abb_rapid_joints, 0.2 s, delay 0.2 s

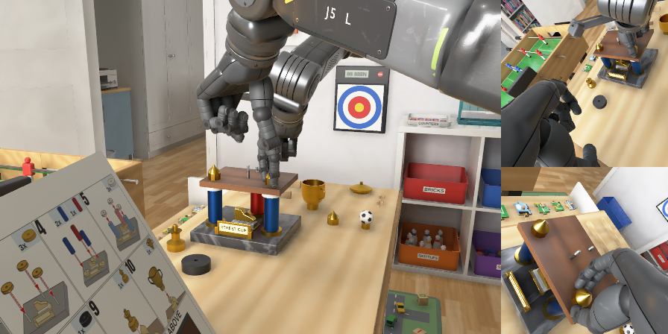R joints 121 31 -118 98 86 -103 144, 518 -241 885, 0 0 -100, 11 -99 0, 23, tips 14 28 124, 24 64 125, 7 68 125, -10 43 56, -22 41 51. L joints 105 26 -76 76 104 -72 -7, 569 26 1000, -12 -7 -99, -49 87 0, 28, tips 16 -17 107, 16 -76 108, 6 -44 74, -10 -40 66, -21 -39 60. Torso joints 190. Base. Camera 596 604 1125, -4 -97 -25, -100 5 0
T_ROB_R: MoveAbsJ [121.4,31.2,-117.9,97.9,85.9,-103.0,144.1], vmax, fine, tool0;
T_ROB_R: g_MoveTo 22.8;
T_ROB_R: Set_thumb [14.4,28.2,124.3];
T_ROB_R: Set_index [23.8,64.3,125.0];
T_ROB_R: Set_middle [7.0,67.5,125.4];
T_ROB_R: Set_ring [-10.2,42.6,56.1];
T_ROB_R: Set_little [-21.8,41.4,50.8];
T_ROB_L: MoveAbsJ [104.9,26.0,-75.9,76.0,104.4,-71.9,-7.2], vmax, fine, tool0;
T_ROB_L: g_MoveTo 27.6;
T_ROB_L: Set_thumb [16.0,-17.2,107.0];
T_ROB_L: Set_index [16.1,-76.1,107.8];
T_ROB_L: Set_middle [6.3,-43.6,73.9];
T_ROB_L: Set_ring [-9.7,-39.9,66.1];
T_ROB_L: Set_little [-21.1,-38.8,59.5];
Set_torso [190.4];
Set_base [0.0,0.0,0.0];

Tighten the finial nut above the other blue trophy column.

T_ROB_R: MoveAbsJ [127.4,44.7,-121.5,115.3,67.4,-81.1,107.5], vmax, fine, tool0;
T_ROB_R: g_MoveTo 28.3;
T_ROB_R: Set_thumb [13.8,25.1,124.2];
T_ROB_R: Set_index [23.8,67.0,125.0];
T_ROB_R: Set_middle [6.9,69.3,125.4];
T_ROB_R: Set_ring [-10.2,40.6,58.6];
T_ROB_R: Set_little [-21.7,40.4,52.8];
T_ROB_L: MoveAbsJ [105.2,26.0,-75.8,76.0,104.5,-72.0,-7.1], vmax, fine, tool0;
T_ROB_L: g_MoveTo 27.5;
T_ROB_L: Set_thumb [15.9,-17.4,107.0];
T_ROB_L: Set_index [16.0,-75.9,107.8];
T_ROB_L: Set_middle [6.3,-43.6,74.0];
T_ROB_L: Set_ring [-9.7,-39.8,66.1];
T_ROB_L: Set_little [-20.9,-38.7,59.6];
Set_torso [188.9];
